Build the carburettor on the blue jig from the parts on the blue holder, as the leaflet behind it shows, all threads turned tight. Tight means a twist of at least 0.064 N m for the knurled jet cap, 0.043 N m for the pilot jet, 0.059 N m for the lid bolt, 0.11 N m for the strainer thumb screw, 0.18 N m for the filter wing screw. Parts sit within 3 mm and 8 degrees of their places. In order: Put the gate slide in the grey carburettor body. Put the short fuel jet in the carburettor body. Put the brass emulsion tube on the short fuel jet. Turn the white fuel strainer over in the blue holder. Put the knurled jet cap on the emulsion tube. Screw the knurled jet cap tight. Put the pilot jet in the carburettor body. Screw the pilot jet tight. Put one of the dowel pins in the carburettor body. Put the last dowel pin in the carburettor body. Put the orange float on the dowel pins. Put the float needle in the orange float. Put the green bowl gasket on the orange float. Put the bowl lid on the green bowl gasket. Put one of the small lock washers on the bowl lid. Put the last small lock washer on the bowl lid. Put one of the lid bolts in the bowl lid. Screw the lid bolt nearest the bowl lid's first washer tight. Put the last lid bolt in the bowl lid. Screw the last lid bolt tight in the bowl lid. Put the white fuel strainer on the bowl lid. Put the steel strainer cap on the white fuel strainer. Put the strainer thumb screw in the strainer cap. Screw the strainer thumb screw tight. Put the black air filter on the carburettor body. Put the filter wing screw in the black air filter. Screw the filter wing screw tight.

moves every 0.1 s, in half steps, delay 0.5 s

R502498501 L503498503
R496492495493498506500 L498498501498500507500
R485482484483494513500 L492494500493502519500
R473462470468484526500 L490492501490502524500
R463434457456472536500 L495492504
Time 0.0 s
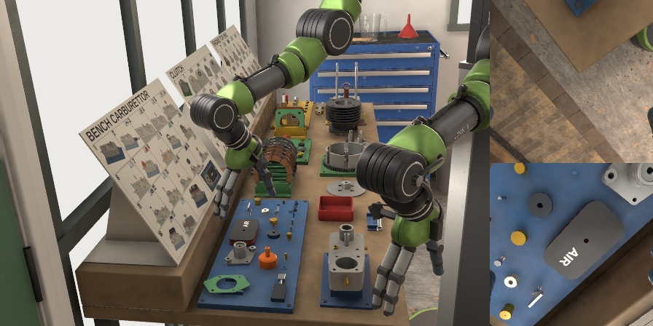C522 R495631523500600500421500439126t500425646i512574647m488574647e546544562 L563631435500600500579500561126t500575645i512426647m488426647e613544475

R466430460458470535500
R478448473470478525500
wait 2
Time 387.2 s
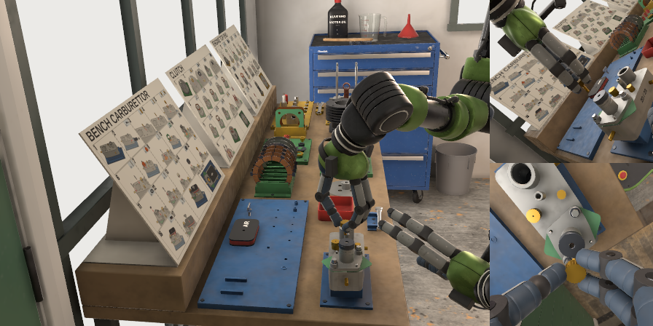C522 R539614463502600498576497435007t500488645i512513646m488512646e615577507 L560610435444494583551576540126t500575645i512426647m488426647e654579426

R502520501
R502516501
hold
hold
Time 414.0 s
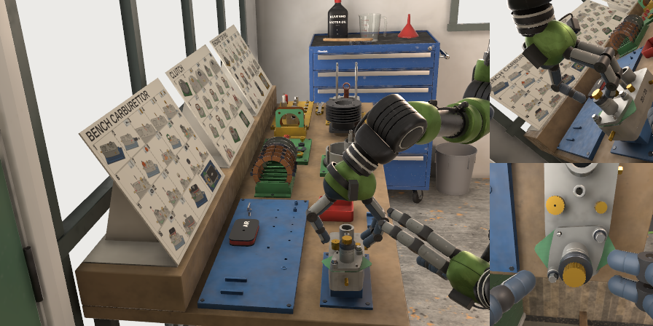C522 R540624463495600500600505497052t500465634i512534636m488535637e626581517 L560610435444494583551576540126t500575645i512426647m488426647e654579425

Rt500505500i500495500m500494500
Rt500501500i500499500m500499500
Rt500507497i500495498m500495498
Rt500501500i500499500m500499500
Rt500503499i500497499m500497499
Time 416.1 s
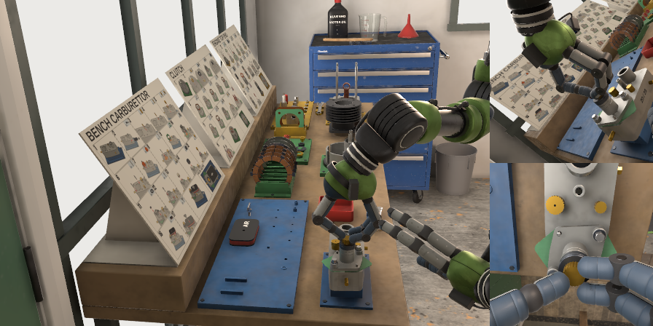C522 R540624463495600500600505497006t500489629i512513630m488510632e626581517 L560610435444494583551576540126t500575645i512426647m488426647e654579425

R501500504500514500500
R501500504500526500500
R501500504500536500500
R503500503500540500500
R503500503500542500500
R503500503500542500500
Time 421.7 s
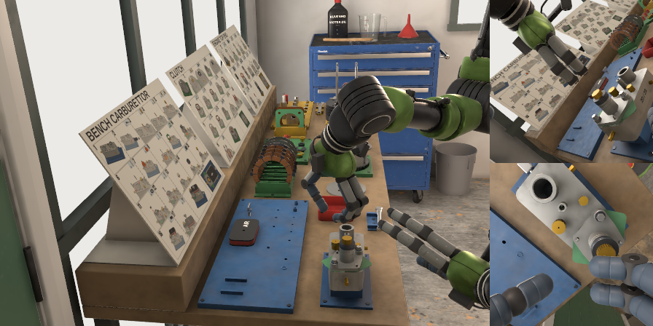C522 R535615470500600500563500423027t500478630i512521631m488521631e613577508 L560610435444494583551576540126t500575645i512426647m488426647e654579426

Rt500464517i500536517m500536517
Rt500457513i500546512m500546512
Rt500464504i500533504m500533504
hold
Rt500490498i500508498m500509498
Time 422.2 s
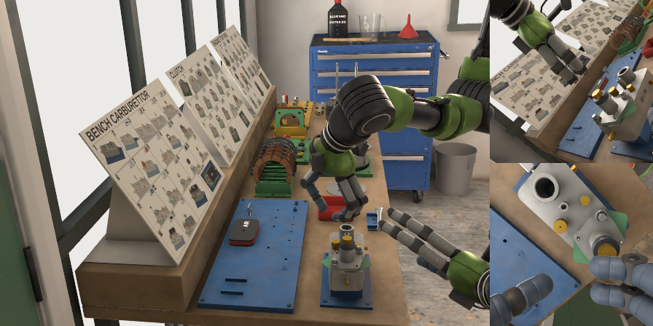C522 R535615470500600500564500423028t500477630i512522631m488522631e613577508 L560610435444494583551576540126t500575645i512426647m488426647e654579426

Rt500496499i500506499m500506499
Rt500500499i500501499m500501499
R491502513500496500500t500511500i500489500m500488500
R476508532500492500500t500512500i500488500m500488500
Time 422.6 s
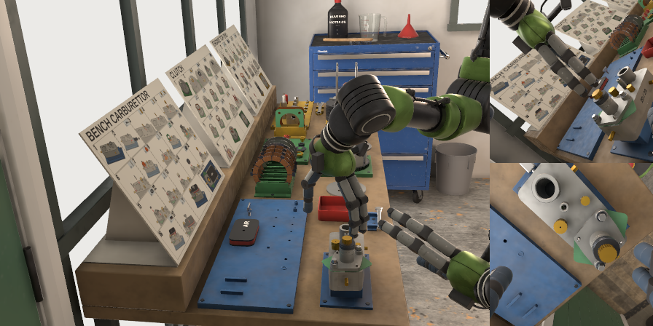C522 R535615471500600500564500423114t500434647i512566648m488565648e613577508 L560610435444494583551576540126t500575645i512426647m488426647e654579426

R455518561500482500500t500512500i500489500m500489500
R437530585500468500500t500511500i500489500m500489500
R424538599500458500500t500511500i500489500m500489500
R420544604498452501500t500502500i500499500m500500499
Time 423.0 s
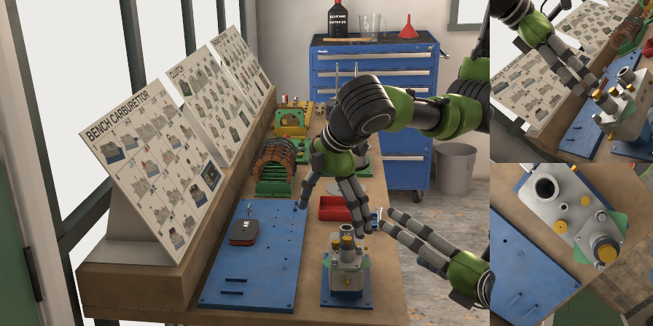C522 R535615471500600500564500423126t500425645i512573647m488573647e613577508 L560610435444494583551576540126t500575645i512426647m488426647e654579426

R420546604499450502500t500507500i500495500m500495500
R420548604499448502500t500504500i500496500m500496500
R420548606501448502500t500504500i500496500m500495500
R417550607501448502500t500502500i500498500
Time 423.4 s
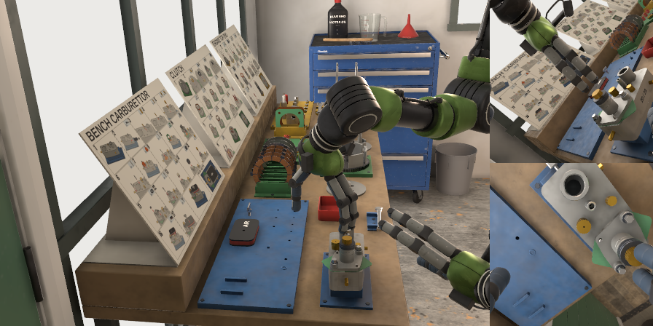C522 R528618479500600500572500430098t500441646i512557647m488557647e613578512 L560610435444494583551576540126t500575645i512426647m488426647e654579425

R415552610501452504500t500512500i500492500m500491500
R415556610499456504500t500501500i500499500m500499500
R426552596499468504500
R441546577499480502500
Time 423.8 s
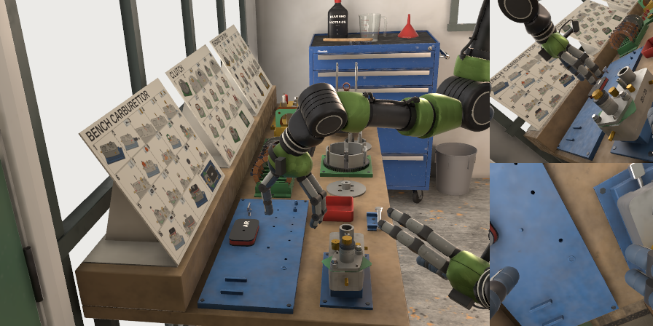C522 R515626495501600500588499452086t500448646i512551647m488551647e610578516 L560610435444494583551576540126t500575645i512426647m488426647e654579426

R463532550
R481518526501496502500
R495506512
hold
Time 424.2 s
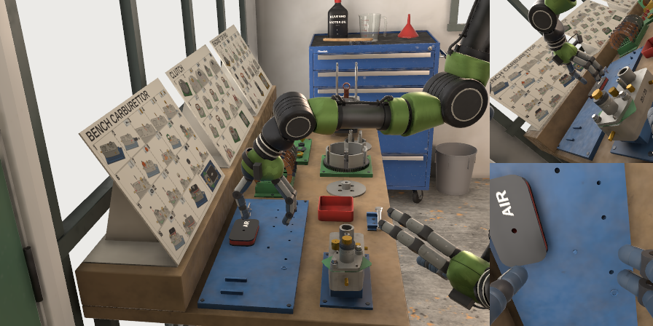C522 R502634512501600500597499476076t500454646i512547647m488546647e603575520 L560610435444494582551576540126t500575645i512426647m488426647e654579426

hold
hold
hold
hold
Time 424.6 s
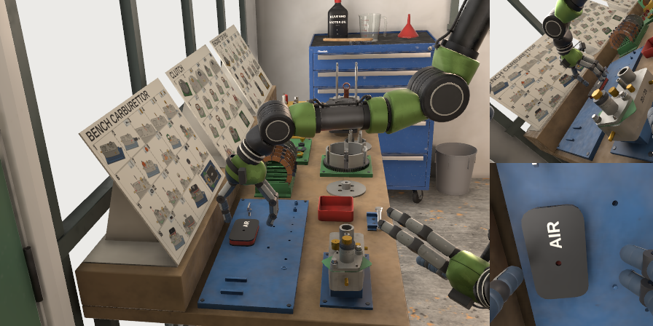C522 R495639519501600499598499482082t500450646i512549647m488548647e598574522 L560610435444494583551576540126t500575645i512426647m488426647e654579426

hold
R501498498
hold
hold
hold
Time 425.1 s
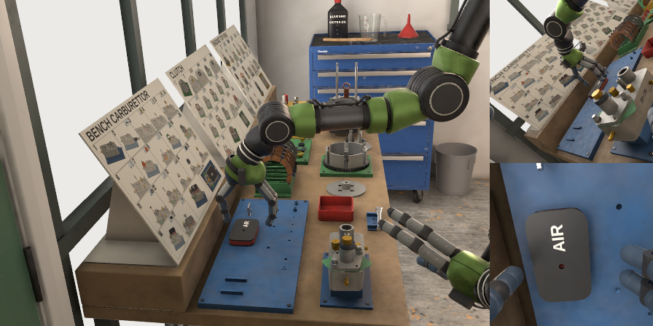C522 R495639520500600500598500482082t500450646i512549647m488548647e598574522 L560610435444494583551576540126t500575645i512426647m488426647e654579426

R500514500
R500530500
R502538499
R502536499
R502528499
R502520499
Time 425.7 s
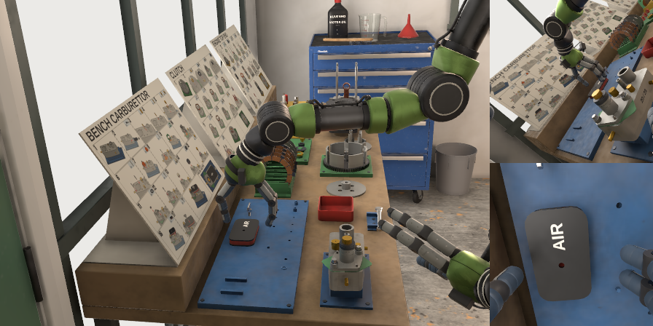C522 R495639520500600500598500482082t500450646i512549647m488548647e598574522 L560610435444494583551576540126t500575645i512426647m488426647e654579426

hold
hold
hold
Rt500503500i500496500m500496500
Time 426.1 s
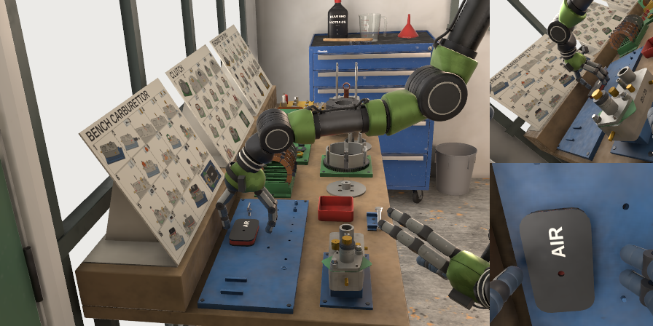C522 R495644520500600500598500482082t500450646i512549647m488548647e597573522 L560610435444494583551576540126t500575645i512426647m488426647e654579426

Rt500504500m500495500
Ri500496500
Rt500504500i500495500m500495500
Rt500504500i500495500m500495500
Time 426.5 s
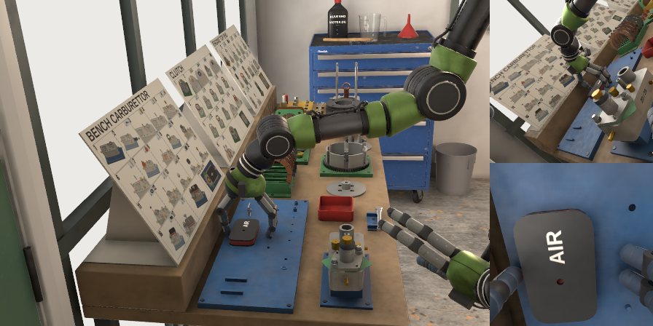C522 R495647519500600500598500482082t500450646i512549647m488548647e597573522 L560610435444494583551576540126t500575645i512426647m488426647e654579426

Rt500504500i500495500m500495500
Rt500499500i500495500m500495500
Ri500495500m500495500
Ri500495500m500495500
Ri500495500m500495500
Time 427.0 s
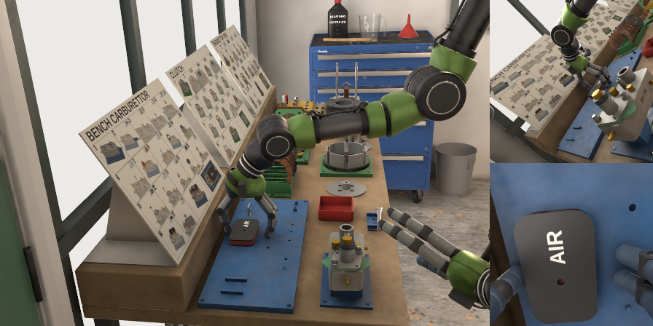C522 R495647519500600500598500482074t500453646i512545647m488544647e597573522 L560610435444494583551576540126t500575645i512426647m488426647e654579426

Ri500495500m500495500
Ri500495500m500495500
Ri500495500m500495500
Ri500495500m500495500
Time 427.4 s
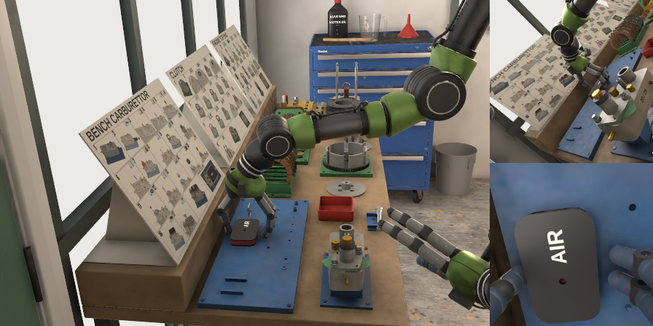C522 R495647519500600500598500482067t500454646i512539647m488538647e597573522 L560610435444494583551576540126t500575645i512426647m488426647e654579426

Ri500495500m500495500
Ri500494500m500495500
Ri500494500m500495500
Ri500494500m500499500
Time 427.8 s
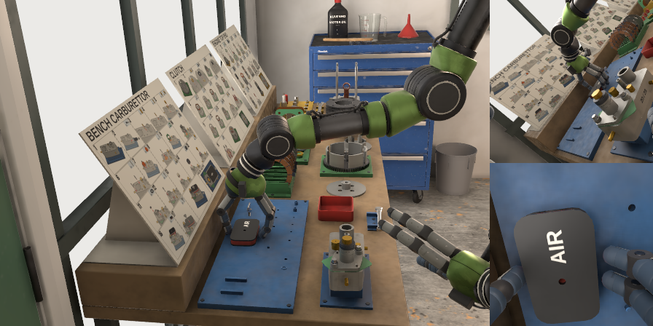C522 R495647519500600500598500482063t500454646i512534647m488533647e597573522 L560610435444494583551576540126t500575645i512426647m488426647e654579426

Ri500494500
Ri500499500m500499500
Rt500504500i500497499m500496499
Rt500508499i500495498m500493498
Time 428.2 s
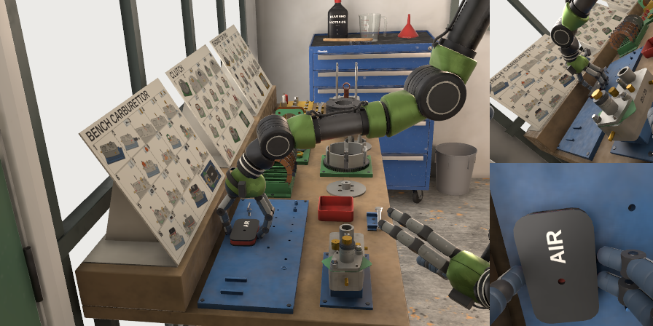C522 R495647519500600500598500482058t500454646i512529647m488528647e597573522 L560610435444494583551576540126t500575645i512426647m488426647e654579426

Rt500510499i500493498m500492498
R502494501
R502486501t500509499i500492498m500492498
R502478501
R502472499
R502478499
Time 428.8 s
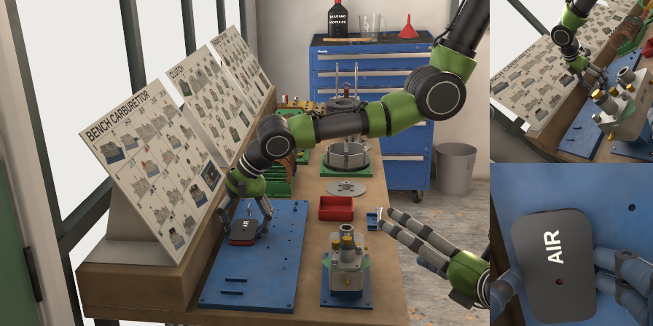C522 R495647519500600500598500482054t500454645i512525647m488525647e597573522 L560610435444494583551576540126t500575645i512426647m488426647e654579426

hold
hold
hold
hold
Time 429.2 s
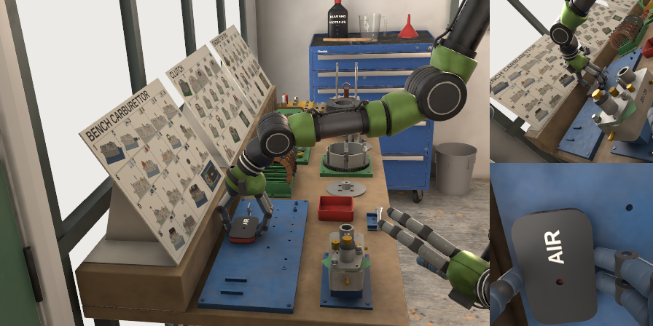C522 R495645520500600500598500482054t500454645i512525647m488525646e597573522 L560610435444494583551576540126t500575645i512426647m488426647e654579426

R518484489
R538470472
R565456450
R587446433
R603442422
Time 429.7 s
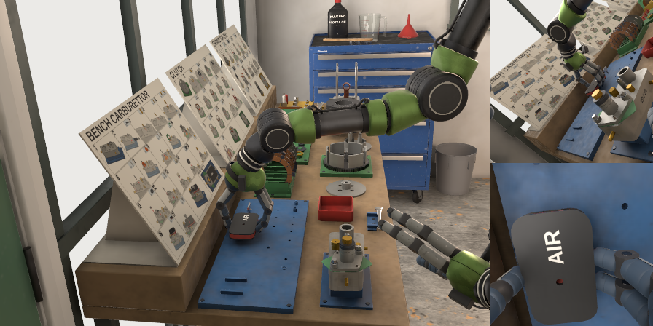C522 R495643519500600500598500482054t500454645i512525647m488525646e598574522 L560610435444494583551576540126t500575645i512426647m488426647e654579426

R610442418
R611444416
R613446415
R612448413
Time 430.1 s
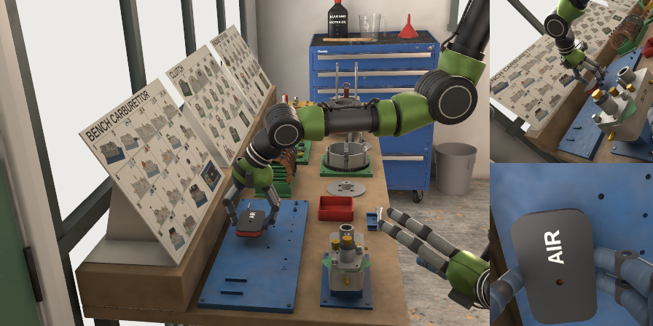C522 R501639515500600500598500482054t500454645i512525647m488525646e602575521 L560610435444494583551576540126t500575645i512426647m488426647e654579426

R614450413
R614456413
R612462413
R595480427
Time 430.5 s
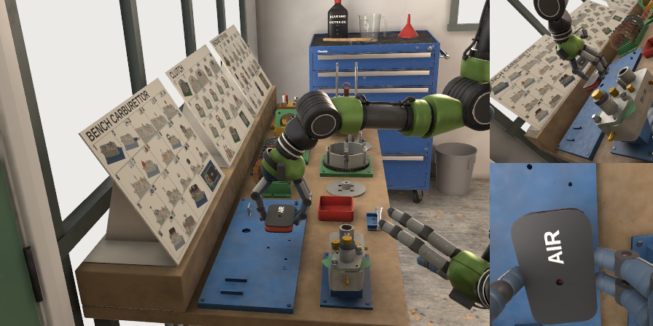C522 R517630502499600500598501482054t500454645i512525647m488525646e617579520 L560610435444494583551576540126t500575645i512426647m488426647e654579426

R574496445
R546504466
hold
hold
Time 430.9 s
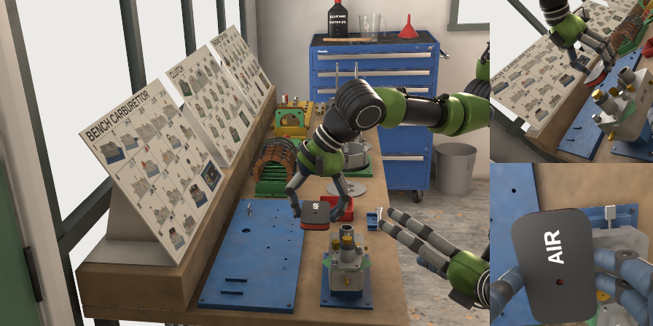C522 R535623489499600500598501482054t500454645i512525647m488525646e628581522 L560610435444494583551576540126t500575645i512426647m488426647e654579426

hold
hold
R502504499500502500500
R501508498500504500500
